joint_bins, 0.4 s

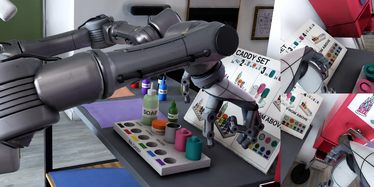R joints 58 122 -46 103 -75 65 -158, 467 -527 184, 0 0 -100, 97 -26 0, 56, tips 13 15 134, 25 86 135, 7 87 135, -11 44 71. L joints 105 19 -67 90 71 -79 66, 609 -222 157, 2 -2 -100, -87 50 -2, 53, tips 13 -16 134, 26 -85 136, 7 -85 135, -11 -44 71. Torso joints 486. Base. Camera -56 -1136 525, 44 85 -31, 90 -44 6

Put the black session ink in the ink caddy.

128 128 128 128 128 128 128 138 128 128 128 128 128 128 128 128 128 128 128 128 117 160 132 141 135 132 108 131 128 128 128 128 128 128 128 128 128 128 128 128 128 128 128 128
